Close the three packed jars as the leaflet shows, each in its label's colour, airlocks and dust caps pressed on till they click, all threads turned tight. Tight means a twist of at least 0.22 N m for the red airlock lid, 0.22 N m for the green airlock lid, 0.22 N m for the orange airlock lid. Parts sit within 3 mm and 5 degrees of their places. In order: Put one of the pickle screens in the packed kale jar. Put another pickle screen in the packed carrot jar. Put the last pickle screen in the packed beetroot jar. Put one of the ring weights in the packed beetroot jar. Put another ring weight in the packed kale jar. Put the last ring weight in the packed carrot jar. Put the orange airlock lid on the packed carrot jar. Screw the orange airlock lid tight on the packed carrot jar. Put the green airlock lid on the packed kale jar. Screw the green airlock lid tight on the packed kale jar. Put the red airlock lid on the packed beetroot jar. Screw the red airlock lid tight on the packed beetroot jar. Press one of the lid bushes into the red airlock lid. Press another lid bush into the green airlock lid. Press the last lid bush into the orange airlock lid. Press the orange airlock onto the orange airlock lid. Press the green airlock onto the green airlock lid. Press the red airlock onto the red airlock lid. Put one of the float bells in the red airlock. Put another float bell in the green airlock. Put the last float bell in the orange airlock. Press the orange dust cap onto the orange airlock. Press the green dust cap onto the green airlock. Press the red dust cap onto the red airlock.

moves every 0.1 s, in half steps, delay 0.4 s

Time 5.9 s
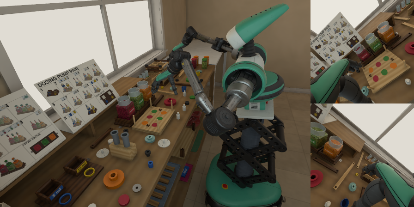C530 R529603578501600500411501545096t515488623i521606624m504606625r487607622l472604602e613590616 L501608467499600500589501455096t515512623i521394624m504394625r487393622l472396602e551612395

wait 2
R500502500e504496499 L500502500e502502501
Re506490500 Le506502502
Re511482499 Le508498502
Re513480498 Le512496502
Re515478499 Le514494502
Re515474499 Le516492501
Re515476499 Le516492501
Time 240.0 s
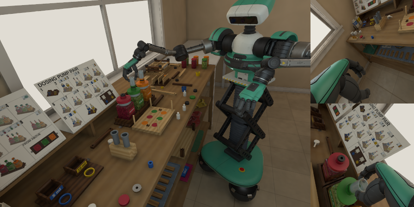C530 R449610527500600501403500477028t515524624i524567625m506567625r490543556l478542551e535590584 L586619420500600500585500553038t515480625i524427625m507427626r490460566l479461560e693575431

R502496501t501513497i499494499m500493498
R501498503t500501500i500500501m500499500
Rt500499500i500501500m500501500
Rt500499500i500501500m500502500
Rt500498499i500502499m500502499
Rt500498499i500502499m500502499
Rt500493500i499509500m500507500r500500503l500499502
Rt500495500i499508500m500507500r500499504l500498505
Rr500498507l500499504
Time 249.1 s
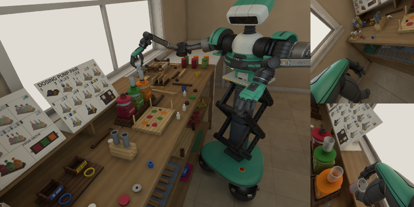C530 R456604575501600500405501470028t515523624i523567625m506566625r490542556l478542551e542593624 L586619420500600500585500553038t515480625i524427625m507427626r490460566l479461560e693575431

B535531469
B539533466
B541535464
B542536464
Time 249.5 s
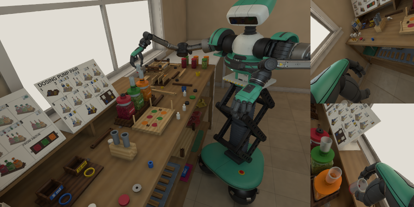C530 R454604575501600499403501474028t515523624i523567625m506566625r490542556l478542551e543593619 L579618414500600499587500550038t515480625i524427625m507427626r490460566l479461560e685575420

B541535464
B538532467
B534529470
B528526475
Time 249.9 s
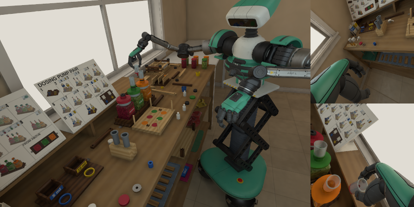C530 R451604572501600499401501483028t515523624i523567625m506566625r490542556l478542551e543593609 L560619401500600500591500541038t515480625i524427625m507427626r490460566l479461560e666575397

B522520480
B515514487
B508507493
hold
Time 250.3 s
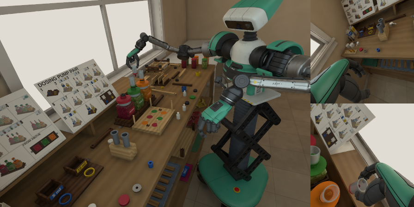C530 R447604570501600500400501493028t515523624i523567625m506566625r490542556l478542551e543593598 L539619389500600500595500532038t515480625i524427625m507427626r490460566l479461560e645575376

hold
hold
hold
hold
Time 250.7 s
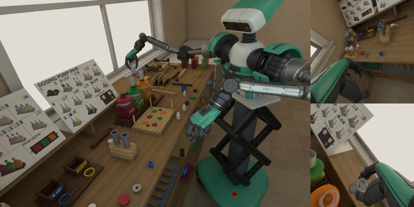C530 R446604569501600500400501497028t515523624i523567625m506566625r490542556l478542551e543593593 L530619384500600500596500528038t515480625i524427625m507427626r490460566l479461560e635575367

R486496479500498500500
R472492462500496500500
R461490439500494500500
R454490422500492500500
